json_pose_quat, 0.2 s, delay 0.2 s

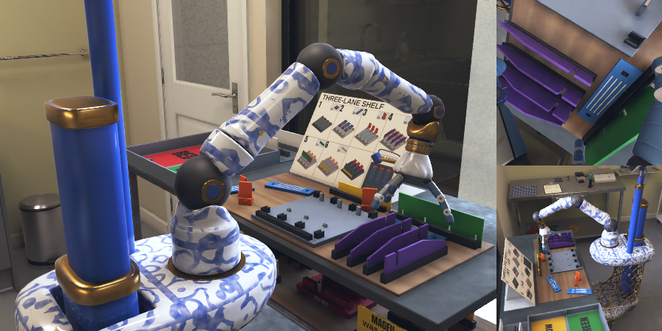R 550 -98 74, -28 -1 -96, 96 0 -28, 142, tips 0 -106 129, 93 53 131, -93 53 131. Base. Camera -420 -849 553, 55 79 -29, 82 -58 -2
{"arm": {"position": [0.550, -0.098, 0.074], "rotation": [0.097, -0.699, -0.701, 0.103], "gripper": 0.142, "thumb": [0.000, -0.106, 0.129], "index": [0.093, 0.053, 0.131], "middle": [-0.093, 0.053, 0.131]}, "base": [0.000, 0.000, 0.000]}

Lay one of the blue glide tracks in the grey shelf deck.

{"arm": {"position": [0.550, -0.098, 0.059], "rotation": [0.142, -0.692, -0.694, 0.143]}}
